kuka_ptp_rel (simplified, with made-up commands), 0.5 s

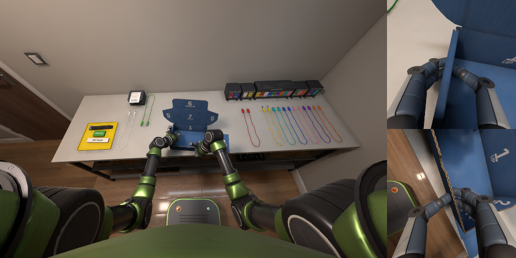R joints -18 -1 98 28 -104 30, 469 -21 863, 41 28 -87, 90 -29 33, 0, tips 0 -8 142, 12 6 144, -12 8 145. L joints -2 -2 83 56 -47 48, 608 142 832, 75 3 -66, 3 -100 -1, 3, tips 0 7 142, 12 -13 146, -12 -14 147. Torso joints 704. Base. Head 0 58. Camera 100 0 1696, 53 0 -85, 0 -100 0

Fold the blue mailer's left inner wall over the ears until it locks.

R: PTP_REL {A1 2.11, A2 1.99, A3 -1.89, A4 -0.68, A5 -2.43, A6 -5.10}
L: PTP_REL {A1 0.30, A2 0.40, A3 0.20, A4 -1.00, A5 -1.25, A6 1.89}
L: GRIP(0.4)
L: SET_thumb({thumb_x 0.0, thumb_y 1.3, thumb_z 0.8})
L: SET_index({index_x 0.0, index_y -1.0, index_z 0.3})
